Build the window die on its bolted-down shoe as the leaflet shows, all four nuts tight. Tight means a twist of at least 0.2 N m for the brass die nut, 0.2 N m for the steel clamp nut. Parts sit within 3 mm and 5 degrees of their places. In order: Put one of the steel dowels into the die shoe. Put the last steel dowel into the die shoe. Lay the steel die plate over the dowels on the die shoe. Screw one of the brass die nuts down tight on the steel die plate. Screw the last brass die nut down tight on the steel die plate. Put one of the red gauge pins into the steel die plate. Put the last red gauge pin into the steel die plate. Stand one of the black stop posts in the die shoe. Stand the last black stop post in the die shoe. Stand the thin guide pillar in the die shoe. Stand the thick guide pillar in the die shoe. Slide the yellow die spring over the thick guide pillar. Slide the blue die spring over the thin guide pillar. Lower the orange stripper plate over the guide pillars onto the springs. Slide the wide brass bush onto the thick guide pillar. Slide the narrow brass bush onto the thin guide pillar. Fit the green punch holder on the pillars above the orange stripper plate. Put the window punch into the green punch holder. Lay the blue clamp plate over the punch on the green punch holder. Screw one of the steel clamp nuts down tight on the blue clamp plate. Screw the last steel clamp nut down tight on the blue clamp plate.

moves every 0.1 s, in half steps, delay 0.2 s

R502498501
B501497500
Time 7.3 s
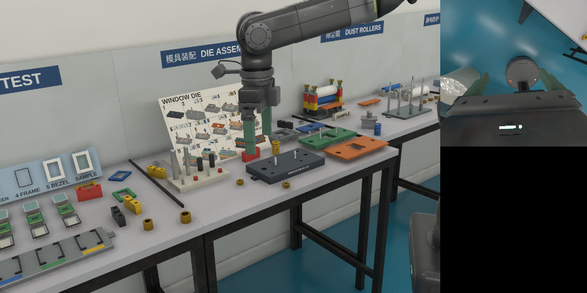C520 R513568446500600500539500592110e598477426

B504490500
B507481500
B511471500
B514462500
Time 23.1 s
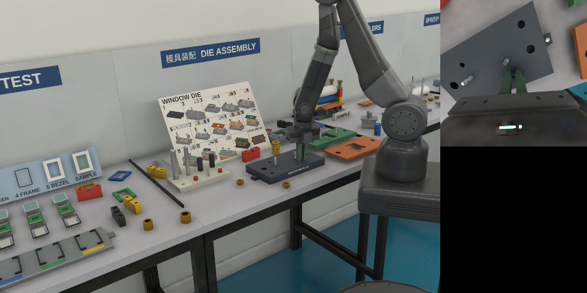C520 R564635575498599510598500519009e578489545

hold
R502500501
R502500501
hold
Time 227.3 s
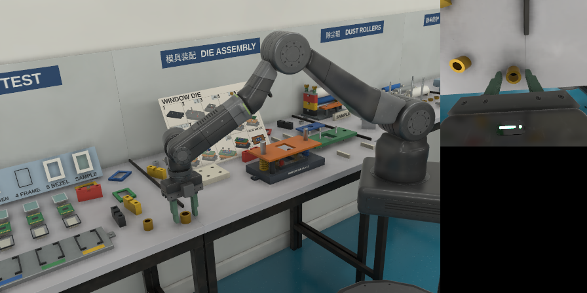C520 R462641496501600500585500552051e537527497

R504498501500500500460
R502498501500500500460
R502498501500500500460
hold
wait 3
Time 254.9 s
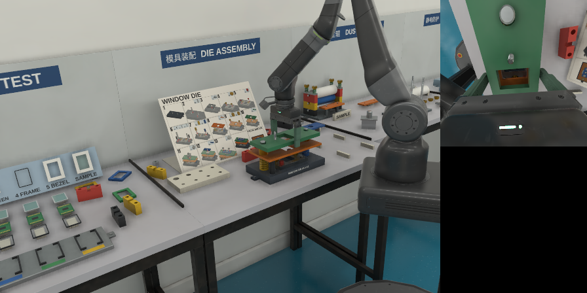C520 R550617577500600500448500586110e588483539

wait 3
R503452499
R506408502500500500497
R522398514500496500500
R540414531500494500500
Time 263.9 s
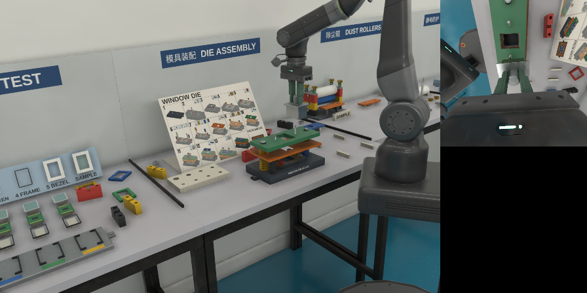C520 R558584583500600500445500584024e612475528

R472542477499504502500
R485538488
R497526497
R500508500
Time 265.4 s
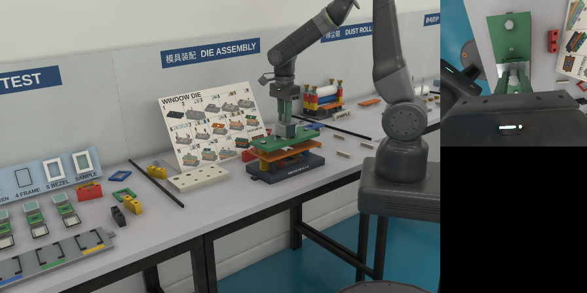C520 R549598577499600500449500586024e602478531

hold
hold
hold
hold
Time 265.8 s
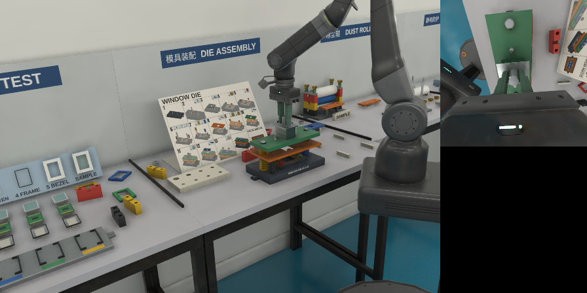C520 R549600577500600500448500586024e601478532

hold
hold
R504492499
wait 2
R504500499
R504512499
R503524499
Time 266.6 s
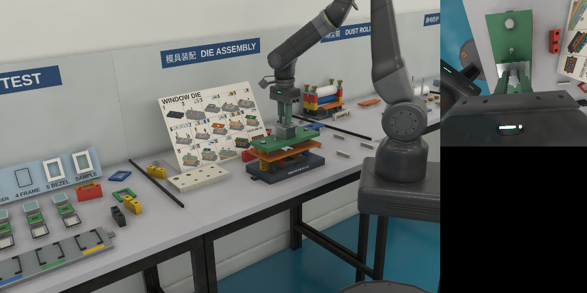C520 R549600577499600500448500586024e601478532

R503528499
R503526499
R503518499
R503506499
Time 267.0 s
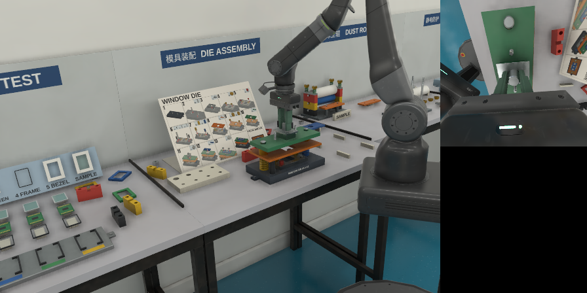C520 R549607577500600500448500586024e595480535

hold
hold
R503500499500500500512
hold
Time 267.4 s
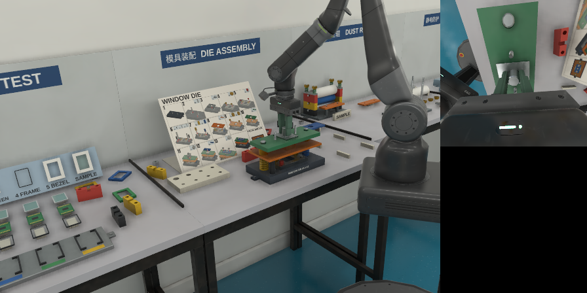C520 R549609576500600500448500586024e594480535

hold
hold
hold
hold
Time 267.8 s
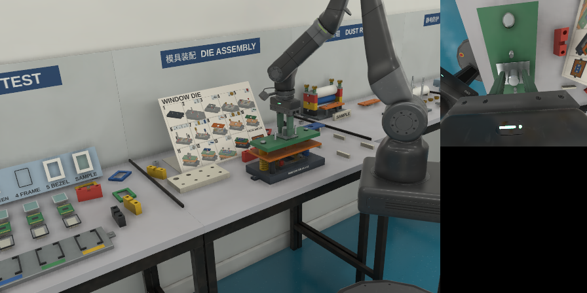C520 R550610576500600500448500586036e594480535

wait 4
R500498500
hold
hold
R501500498
hold
R501492498
R500454500
R503416503500500500503
R511408517
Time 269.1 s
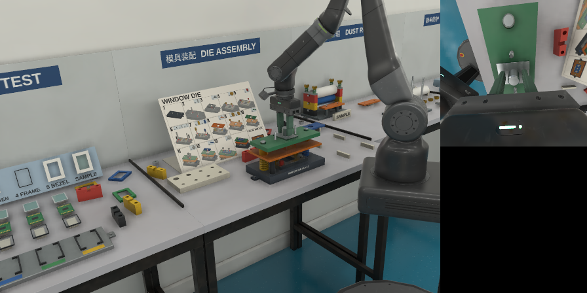C520 R549606577500600500448500586036e597479534

R520424535500500500506
R531468562
R539510580500500500510
R541530589
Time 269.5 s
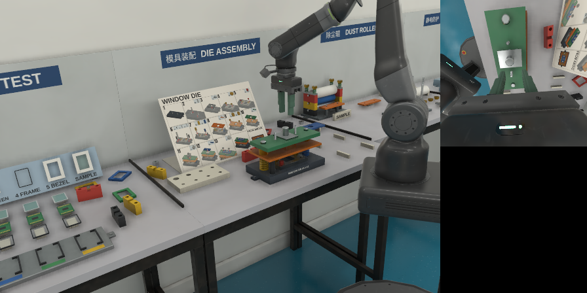C520 R553591584500600500448500586042e606477532

R542534589500500500504
R543536588
R543536588503500499504
R543534588
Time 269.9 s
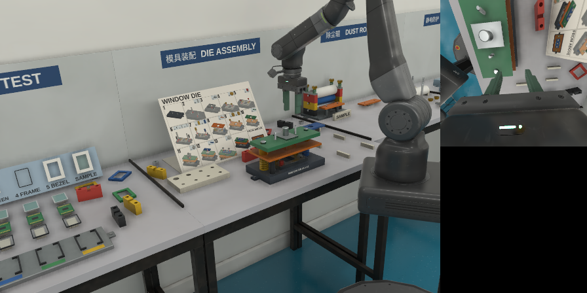C520 R562598604499600499448501586050e601480544

R542534585503500499504
R542534585
R541534587500500500504
R542534585
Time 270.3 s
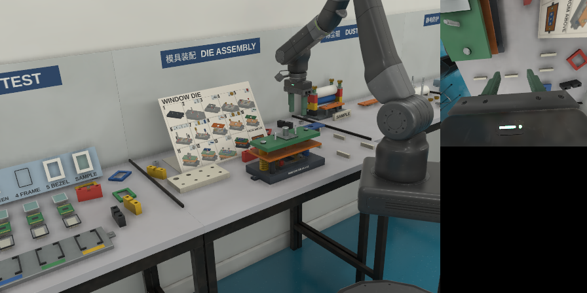C520 R572606623500600500448500586058e598486559

R542534585502500501504
R544532586
R544532586503500499504
R542532585
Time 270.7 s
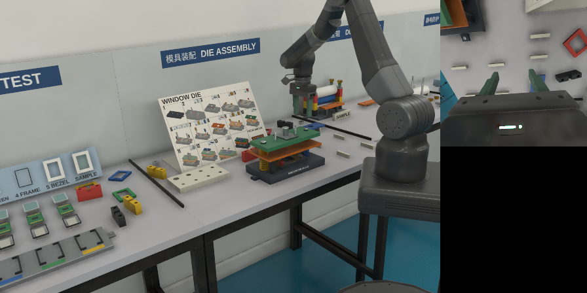C520 R581613643499600499448500586066e598494575

R540532584500502500504
R541534582
R539536580503500499500
R533542567
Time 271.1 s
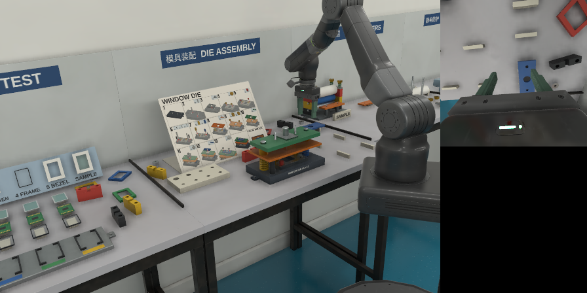C520 R590621662500600499449501586074e600506590

R525546549
R514542526
R506530508502500501503
R503514499
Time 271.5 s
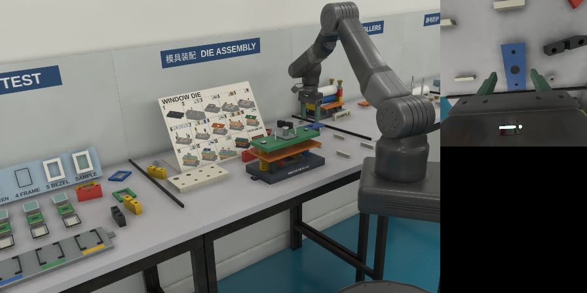C520 R595631674500600500449501586074e601516600

hold
R501498498
hold
hold
hold
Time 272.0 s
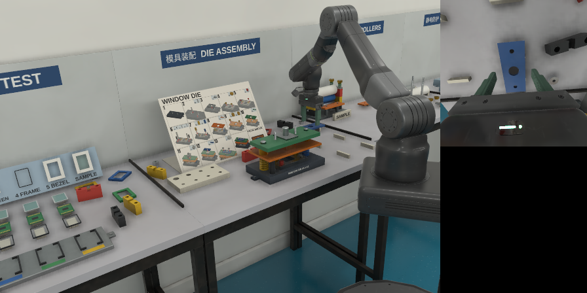C520 R596633674500600500449500586077e601517601

hold
hold
R501496496
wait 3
R501512498
R501524496
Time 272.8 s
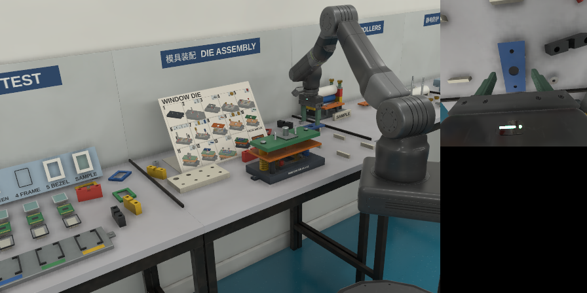C520 R596633674500600500449500586077e601517601

R501526496
R501520498500498500500
R501510498
R501502498500500500500
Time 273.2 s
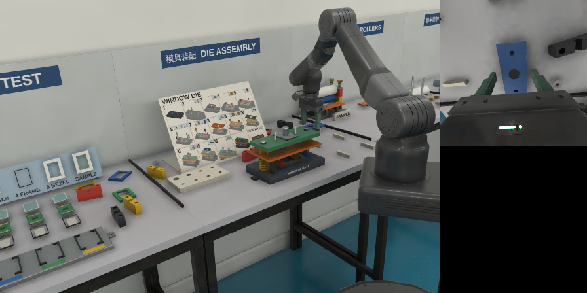C520 R596638674500600500448500586077e601520603

hold
R501498498500500500460
R501498498500500500460
R501498498500500500460
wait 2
